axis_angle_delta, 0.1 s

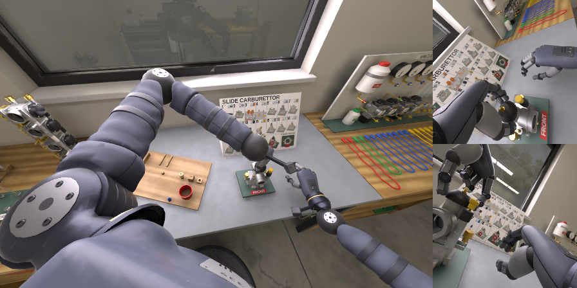R 566 -48 72, 50 51 -70, 63 34 70, 23, tips 15 28 124, 24 66 125, 6 66 126, -10 40 66, -21 39 60. L 486 64 141, -1 -1 -100, -99 11 1, 47, tips 15 -15 124, 24 -77 125, 6 -77 125, -10 -43 56, -22 -41 51. Base. Head 32 48. Camera 116 42 631, 56 36 -74, 54 -84 0

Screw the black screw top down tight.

right position: 0.0 0.0 0.0; thumb: -0.1 0.0 0.0; index: 0.0 0.1 0.0; middle: -0.1 0.0 0.0; ring: 0.0 0.0 0.0; little: 0.0 0.0 0.0
left position: 0.0 0.0 -0.1; rotation: 0.03 -0.01 1.00 24.5; gripper: 4.8; thumb: 0.0 0.0 0.0; index: 0.0 -0.1 0.0; middle: 0.0 -0.1 0.0; ring: 0.0 0.2 0.6; little: 0.1 0.2 0.5
base: 0.0 0.0 0.0
